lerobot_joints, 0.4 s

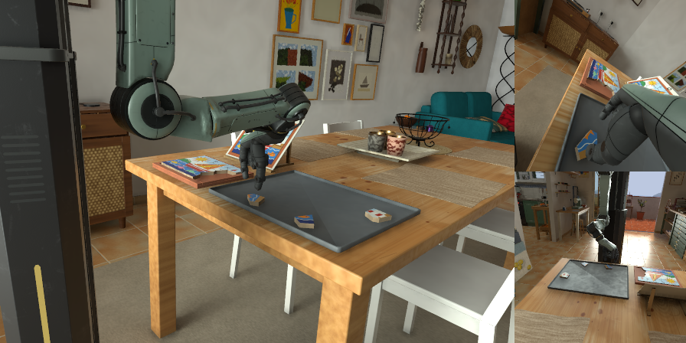R joints -17 -10 106 41 -88 -77, 334 227 73, -1 8 -100, -10 99 8, 36, tips 19 18 149, 19 94 150, 8 52 90, -13 49 80. Torso joints 739. Base. Camera -23 -691 371, 36 89 -27, 93 -36 5
{"j1.pos": -16.7, "j2.pos": -9.7, "j3.pos": 106.1, "j4.pos": 40.8, "j5.pos": -88.1, "j6.pos": -77.1, "grip.pos": 32, "thumb_x.pos": 19.0, "thumb_y.pos": 17.9, "thumb_z.pos": 148.7, "index_x.pos": 19.0, "index_y.pos": 94.3, "index_z.pos": 150.0, "middle_x.pos": 8.3, "middle_y.pos": 52.5, "middle_z.pos": 89.7, "ring_x.pos": -13.4, "ring_y.pos": 48.8, "ring_z.pos": 79.7, "t1.pos": 738.6, "forward.pos": 0.0, "left.pos": 0.0, "turn_left.pos": 0.0}

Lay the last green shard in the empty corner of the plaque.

{"j1.pos": 1.9, "j2.pos": -8.0, "j3.pos": 104.1, "j4.pos": 38.6, "j5.pos": -94.0, "j6.pos": -83.7, "grip.pos": 32, "thumb_x.pos": 19.1, "thumb_y.pos": 17.2, "thumb_z.pos": 148.8, "index_x.pos": 19.0, "index_y.pos": 94.5, "index_z.pos": 150.0, "middle_x.pos": 8.3, "middle_y.pos": 52.5, "middle_z.pos": 89.8, "ring_x.pos": -13.4, "ring_y.pos": 48.8, "ring_z.pos": 79.8, "t1.pos": 738.6, "forward.pos": -0.1, "left.pos": 0.1, "turn_left.pos": 0.0}
